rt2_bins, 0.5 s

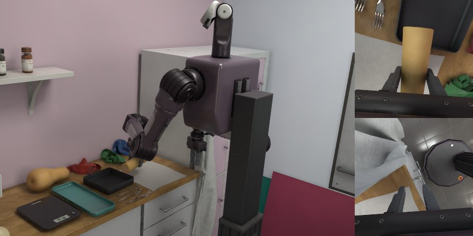R 302 -230 963, 2 1 -100, -95 32 -2, 35. L 494 1 966, 23 1 -97, 95 20 23, 49. Base. Camera -764 1255 1708, 60 -75 -27, -77 -64 6

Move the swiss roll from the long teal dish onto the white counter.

0 127 126 127 128 132 138 175 126 86 121 134 128 102 143 128 128 128
